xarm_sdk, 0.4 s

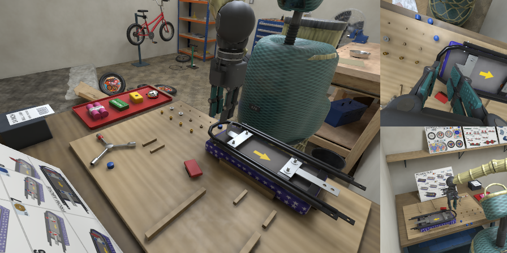R 577 108 132, 0 0 -100, -8 100 0, 28. Camera 978 428 415, -55 -62 -56, -77 64 5
arm.set_servo_cartesian([577.1, 108.2, 131.9, 179.7, 0.0, -175.6])
arm.set_gripper_position(209)

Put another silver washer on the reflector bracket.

arm.set_servo_cartesian([580.2, 15.3, 109.2, 180.1, -0.2, -175.6])
